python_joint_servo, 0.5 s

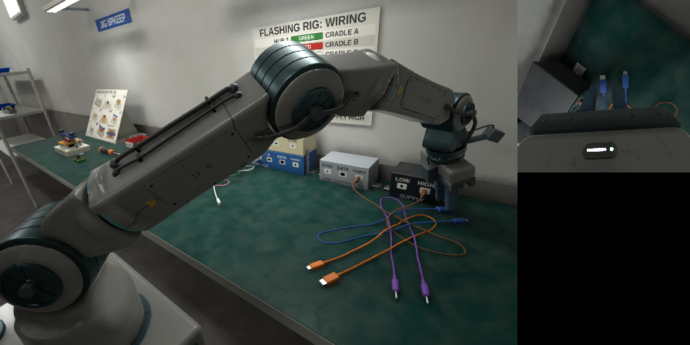R joints 43 58 26 56 -24 54 30, 696 -373 36, 27 -11 -96, -74 -65 -13, 26. Torso joints 460. Base. Camera 22 -413 382, 68 61 -40, 64 -77 -9
arm.servo_j([0.744, 1.006, 0.455, 0.984, -0.426, 0.935, 0.531])
arm.gripper.move(0.026)
torso.move(0.460)
base.move(0.000, 0.000, 0.000)

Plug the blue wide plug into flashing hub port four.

arm.servo_j([0.737, 1.025, 0.438, 0.999, -0.434, 0.899, 0.539])
